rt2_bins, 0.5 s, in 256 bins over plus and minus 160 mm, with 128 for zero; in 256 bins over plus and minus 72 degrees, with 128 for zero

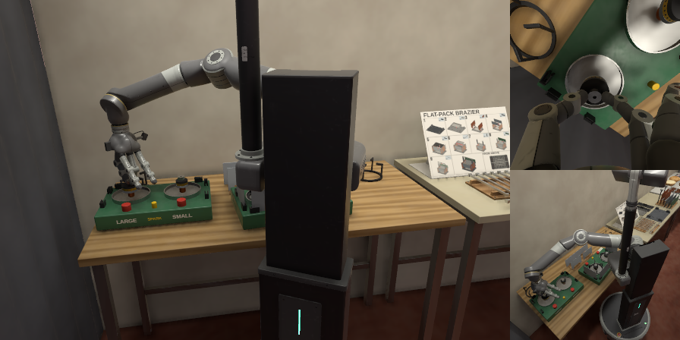R 117 724 140, 0 -1 -100, -37 -93 1, 23, tips 0 -25 176, 30 122 159, 0 22 178, -30 122 159. Base. Camera -921 -193 656, 87 35 -36, 36 -93 -3

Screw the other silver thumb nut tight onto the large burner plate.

0 128 128 127 128 128 105 247 128 137 125 128 117 137 128 117 123 128 117 137 128 128 128
